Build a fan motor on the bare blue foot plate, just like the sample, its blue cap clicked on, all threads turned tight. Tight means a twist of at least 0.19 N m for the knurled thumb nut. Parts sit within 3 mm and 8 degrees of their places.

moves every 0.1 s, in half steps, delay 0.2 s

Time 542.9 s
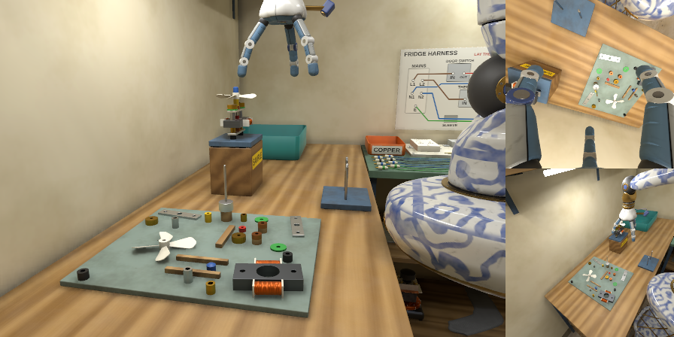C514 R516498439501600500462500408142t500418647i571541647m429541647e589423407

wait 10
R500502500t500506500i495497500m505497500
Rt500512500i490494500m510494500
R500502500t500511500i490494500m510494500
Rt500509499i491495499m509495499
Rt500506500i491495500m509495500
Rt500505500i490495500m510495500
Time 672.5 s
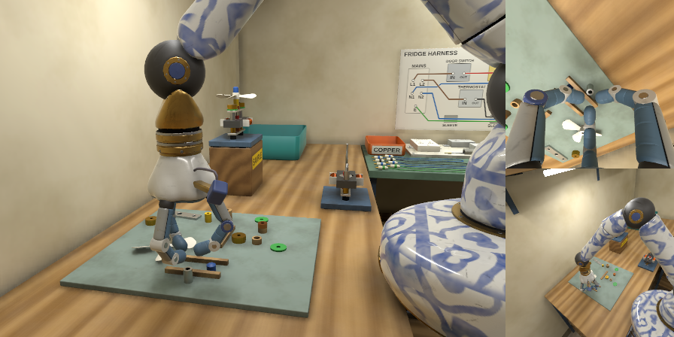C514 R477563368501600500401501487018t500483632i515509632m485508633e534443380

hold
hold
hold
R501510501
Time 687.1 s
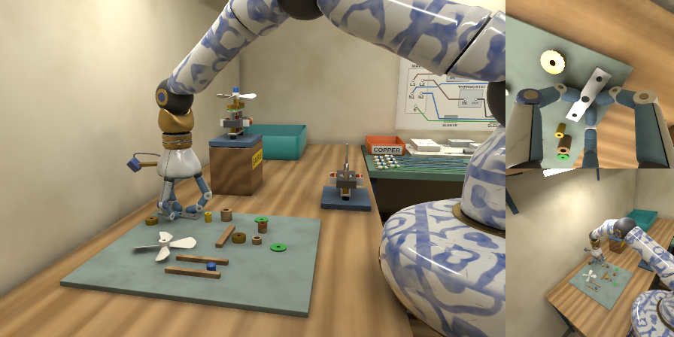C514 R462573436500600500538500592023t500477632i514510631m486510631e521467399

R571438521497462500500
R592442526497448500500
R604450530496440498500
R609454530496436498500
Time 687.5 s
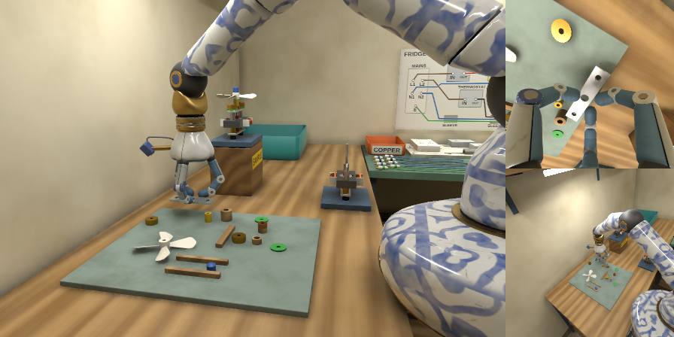C514 R471563439499600499525501597022t500476633i513509630m487509631e529457400

R609456530496436498500
R609458530496436496500
R611458531496436496500
R609458530496436496500
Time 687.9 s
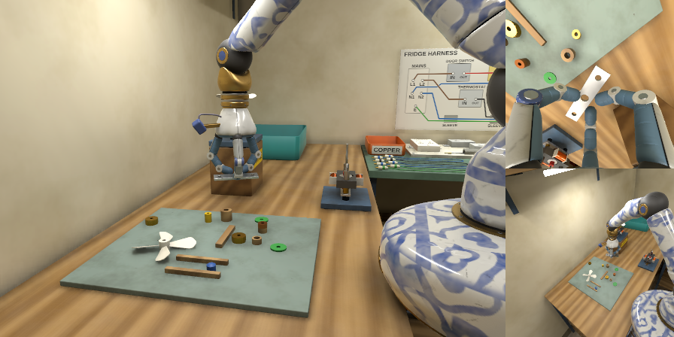C514 R494552445499600497478503598021t500476633i513509630m487509630e546443403

R609458530496436496500
R609458530497436494500
R609458530496436493500
R608458528496436493500
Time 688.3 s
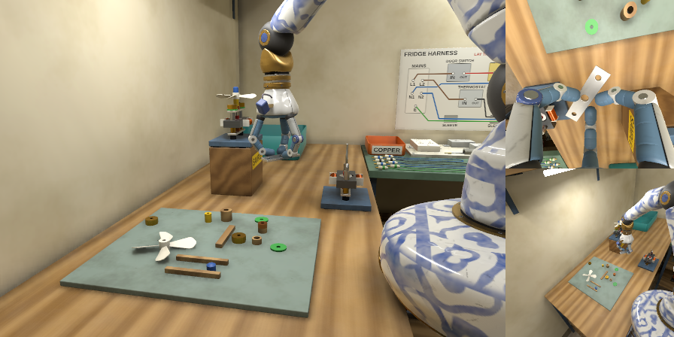C514 R517543451503600496435505576021t500476633i513509630m487509630e561435403

R604462527497440494500
R594476525499452496500
R578490520499466496500
R552504515499482496500
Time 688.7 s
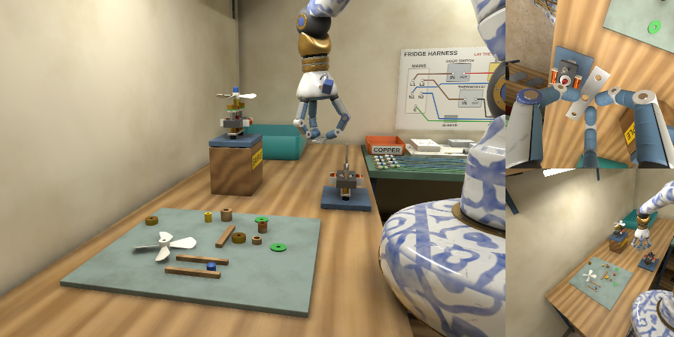C514 R541535457508600497408508538021t500476633i513509630m487509630e573430399

R529510508
R511508503
hold
R500500500
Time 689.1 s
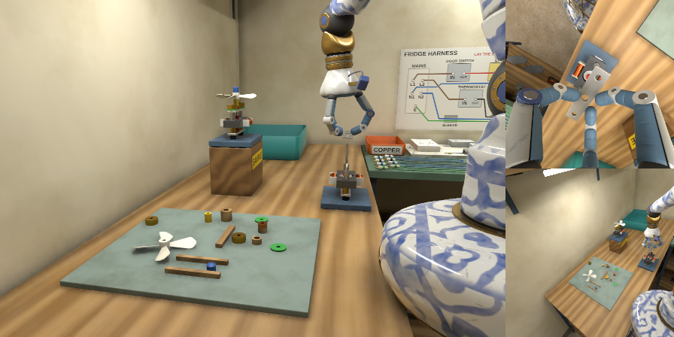C514 R553535460510599497403510522021t500476633i513509630m487509630e577429399

hold
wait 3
R499504501499500493500
R497510503496500487500
R497522503496500490500
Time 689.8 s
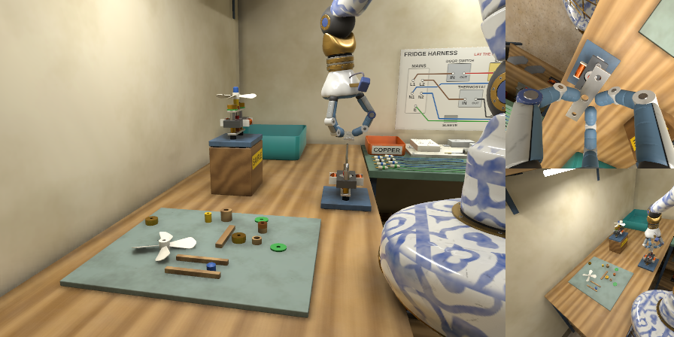C514 R553535460510599497403511523021t500476633i513509630m487509630e577429399

R500532500
R501538499
R500542500
R500538503
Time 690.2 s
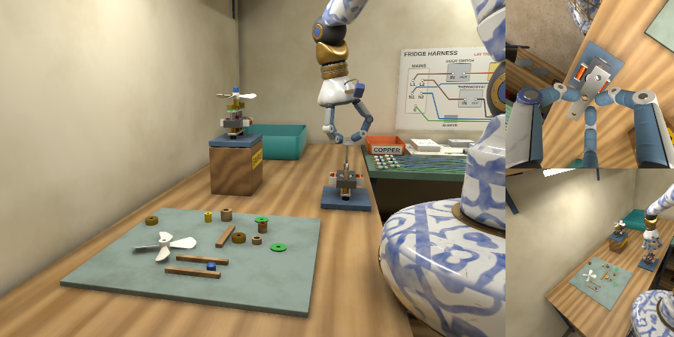C514 R553540461517599495404517523021t500476633i513509630m487509630e574432404

R501528501
R501514499
hold
R500500500
